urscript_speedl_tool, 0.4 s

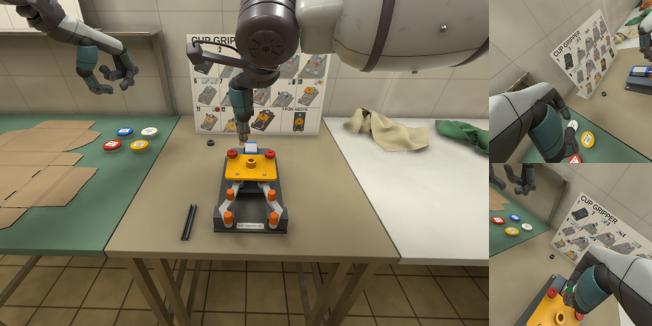R -4 247 458, -1 100 1, -10 -1 99, 2, tips 21 41 153, 24 72 154, 9 56 78. L -321 196 565, 0 100 0, -52 0 -85, 8, tips 24 -38 133, 26 -78 136, 8 -54 93. Base. Camera 391, 0 60 80, 100 0 0

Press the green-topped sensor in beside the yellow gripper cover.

speedl(in_tool([-0.038, -0.078, 0.033, 0.01, 0.00, -0.09]), a=5) # right
rq_move(255) # right
set_thumb([0.000, 0.000, 0.000]) # right
set_index([0.000, 0.000, 0.000]) # right
set_middle([0.000, 0.000, 0.000]) # right
speedl(in_tool([0.000, 0.000, 0.000, 0.00, 0.00, 0.00]), a=5) # left
rq_move(239) # left
set_thumb([0.000, 0.000, 0.000]) # left
set_index([0.000, 0.000, 0.000]) # left
set_middle([0.000, 0.000, 0.000]) # left
set_base([0.000, 0.000, 0.000])
